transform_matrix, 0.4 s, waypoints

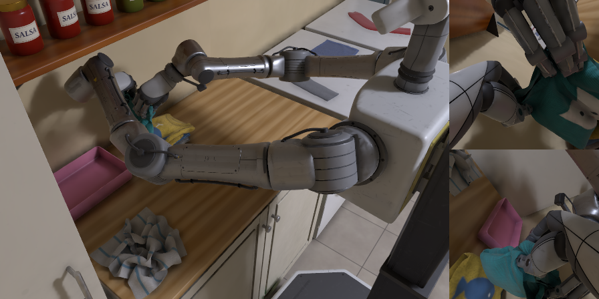R 723 212 197, 44 12 -89, 2 99 14, 3, tips 18 45 133, 20 64 135, 7 63 135, -11 58 132. L 832 211 198, 39 -27 -88, 2 96 -28, 0, tips 18 -48 132, 20 -65 136, 7 -63 135, -11 -56 132. Base. Camera -123 761 915, 51 -54 -67, -73 -68 0
right matrix: -0.899 0.024 0.437 0.723 0.083 0.990 0.116 0.212 -0.430 0.141 -0.892 0.197; gripper: 0.003; thumb: 0.018 0.045 0.133; index: 0.020 0.064 0.135; middle: 0.007 0.063 0.135; ring: -0.011 0.058 0.132
left matrix: -0.921 0.018 0.389 0.832 -0.095 0.959 -0.268 0.211 -0.378 -0.284 -0.881 0.198; gripper: 0.000; thumb: 0.018 -0.048 0.132; index: 0.020 -0.065 0.136; middle: 0.007 -0.063 0.135; ring: -0.011 -0.056 0.132
base: 0.000 0.000 0.000

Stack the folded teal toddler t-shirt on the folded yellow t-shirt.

right matrix: -0.913 0.018 0.409 0.723 0.071 0.991 0.114 0.203 -0.403 0.133 -0.906 0.188; gripper: 0.000; thumb: 0.022 0.078 0.116; index: 0.021 0.042 0.126; middle: 0.006 0.051 0.130
left matrix: -0.926 0.015 0.377 0.832 -0.079 0.969 -0.234 0.202 -0.369 -0.246 -0.896 0.188; thumb: 0.022 -0.078 0.115; index: 0.021 -0.040 0.125; middle: 0.006 -0.052 0.130
